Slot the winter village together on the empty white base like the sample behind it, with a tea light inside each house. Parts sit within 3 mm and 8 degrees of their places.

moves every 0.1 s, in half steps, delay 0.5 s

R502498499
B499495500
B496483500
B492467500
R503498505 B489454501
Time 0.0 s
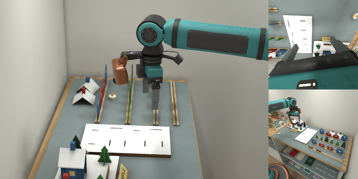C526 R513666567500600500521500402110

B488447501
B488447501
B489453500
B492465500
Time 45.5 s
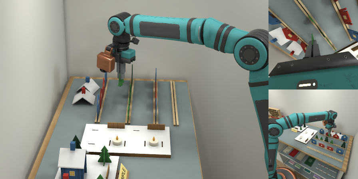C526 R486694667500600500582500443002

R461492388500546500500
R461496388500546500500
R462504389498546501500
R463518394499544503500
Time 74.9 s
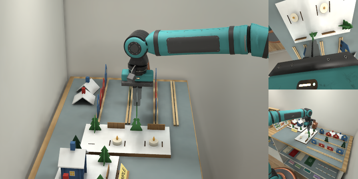C526 R503692609500600500400500504002

R503510498
R503510498
R502510499
R502510499
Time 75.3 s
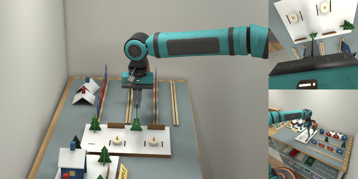C526 R503694609500600500400500504002

R502510499
R502510499
R502510499
R502510499
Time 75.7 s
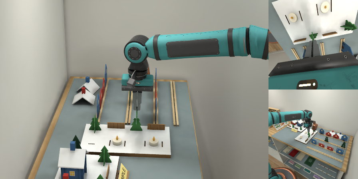C526 R503697608500600500400500504002

R503510498
R503510498
R503512498
R502512499
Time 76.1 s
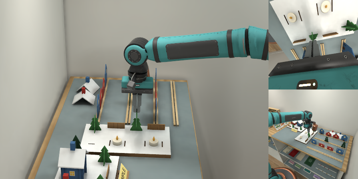C526 R503699609500600500400500504002

R502512499
R502510499
R502510499
R502510499
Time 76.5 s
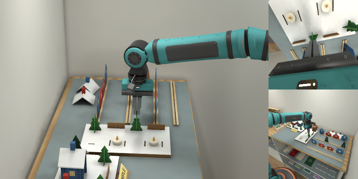C526 R503701608500600500400500504002

R502510499
R502508499
hold
hold
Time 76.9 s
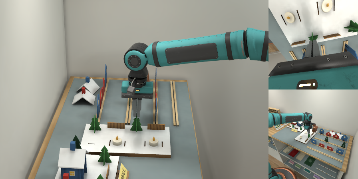C526 R503704609500600500400500504002

R502500499500500500512
hold
hold
hold
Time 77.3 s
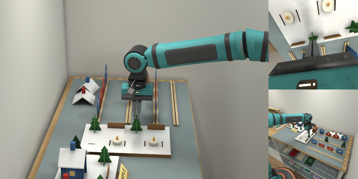C526 R503705609500600500400500504002

R503494498
R503478498
R504460502
R509438523
R517430551
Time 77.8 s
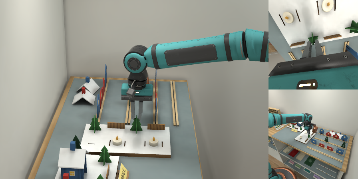C526 R503706609500600500400500504014

R526444585
R533466607500500500510
R537490621500500500500
R539500624
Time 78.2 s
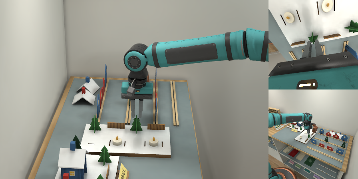C526 R503702609500600500400500504014

R539504624
R539506624
R539506624
R539506624
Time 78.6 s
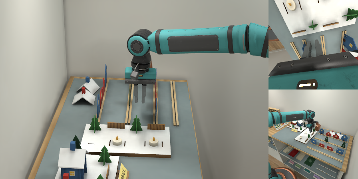C526 R507693624500600500400500504024

R539506624
R536506623
R538508622
R537514621
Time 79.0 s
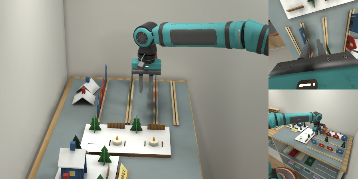C526 R513694646500600499400500504024

R535524606
R526536585
R518542552
R510540527
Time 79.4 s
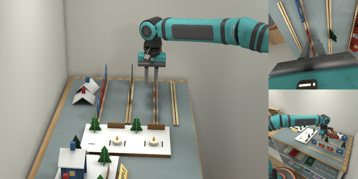C526 R520696668500600499400500504024

R505526509
hold
R502502499
hold
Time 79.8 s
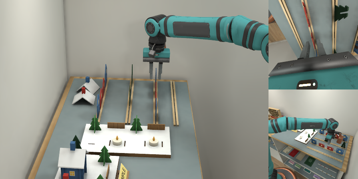C526 R525701686500600499400500504024

hold
R502514499
R502528499
R502540499
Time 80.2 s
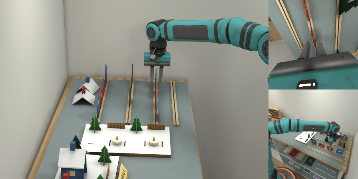C526 R525705688500600500400500504024

R502538499
R503528498
R503516498
hold
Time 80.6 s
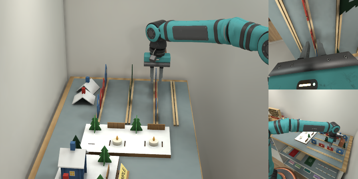C526 R525708688500600500400500504024

hold
R502498499500500500476
hold
hold
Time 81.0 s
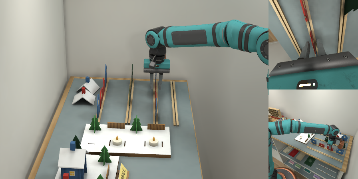C526 R525714688500600500400500504024

hold
R502490499
R502460499
R502424496
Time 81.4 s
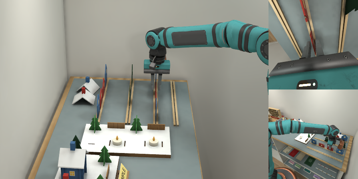C526 R525714688500600500400500504002

R502394480
R503386458
R502402426
R503426397
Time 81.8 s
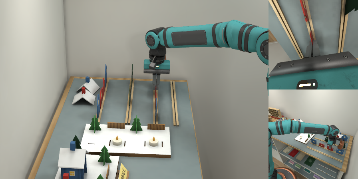C526 R525713688500600500400500504002

R502458377
R503480367
R502496362
R502504362
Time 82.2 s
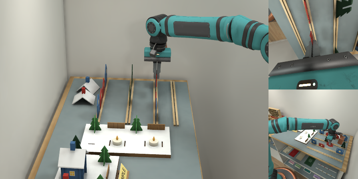C526 R525694682500600500400500504002

R502508362
R502508362
R502510362
R502508362
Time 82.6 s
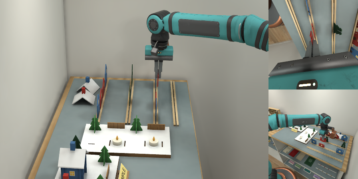C526 R525690660500600500400500504002

R502510362498502501500
R500508363
R500508363
R500510363
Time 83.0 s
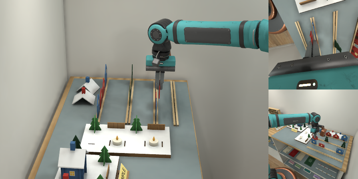C526 R526691636500600500400500504002

R502518362
R502528370
R502546396
R501562429
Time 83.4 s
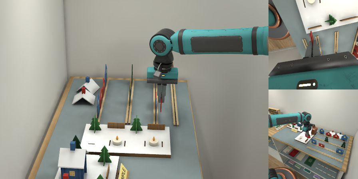C526 R526693612500600500400500505002

R500566462
R501556486
R501532497
hold
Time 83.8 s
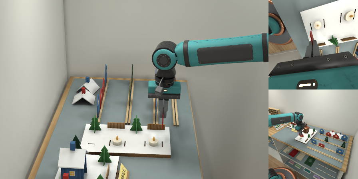C526 R526698590500600501400500505002

hold
R502498499
hold
R502500499
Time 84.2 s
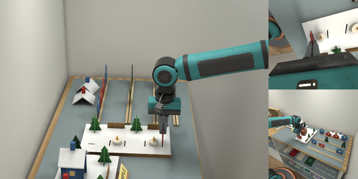C526 R526708585500600500400500505002

R503502501
R503506501
R503508501
R502510499
R502508499
R502508499
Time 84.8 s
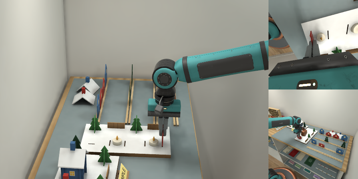C526 R526709585500600500400500505002

R502508499
R502508499
hold
R503502501
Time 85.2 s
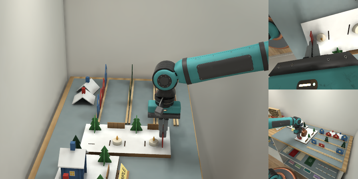C526 R526711585500600500400500505002

hold
hold
R502498499
hold
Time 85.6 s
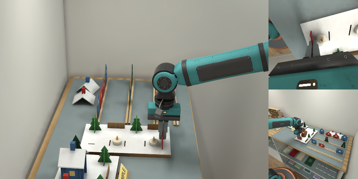C526 R526713585500600500400500505002

hold
hold
R502498499500500500512
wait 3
R503486501
R503462501
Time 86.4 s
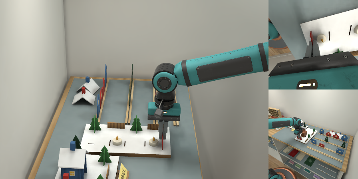C526 R526713585500600500400500505014

R504436510
R501420532
R501422563
R500444592
R500470610500500500510
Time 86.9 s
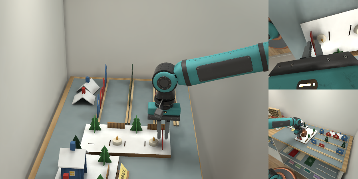C526 R526711585500600500400500505014

R498488619
R500496622
R500498622
R501500624
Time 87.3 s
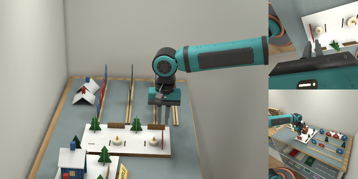C526 R526698594500600500400500505014

R500498622
R500500622
R500498622
R500502622
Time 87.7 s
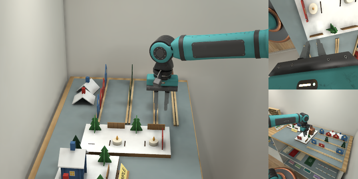C526 R525697615500600499400500505024

R500504622
R499512613
R499524594
R501534570
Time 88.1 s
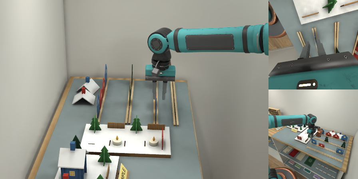C526 R525697637500600499400500505024

R502540541
R502534518
R502520503
hold
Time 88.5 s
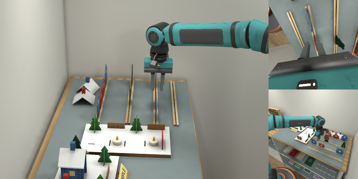C526 R524699657500600499400500505024

hold
hold
R502514499
R502530499
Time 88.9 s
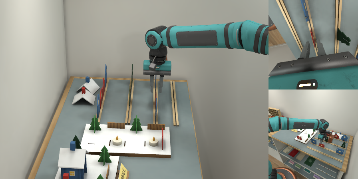C526 R524705662500600499400500505024

R503542501
R502538499
R503528498
R502514499
R502504499
